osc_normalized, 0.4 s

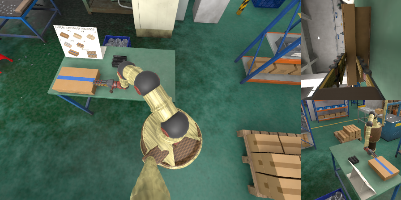R 791 196 63, 69 72 -5, -4 -4 -100, 33. Base. Camera 26 155 1021, 30 -24 -92, -62 -78 0

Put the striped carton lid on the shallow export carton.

[0.005, -0.001, -0.003, 0.006, 0.003, -0.001, 0.27, 0.000, 0.000, 0.000]
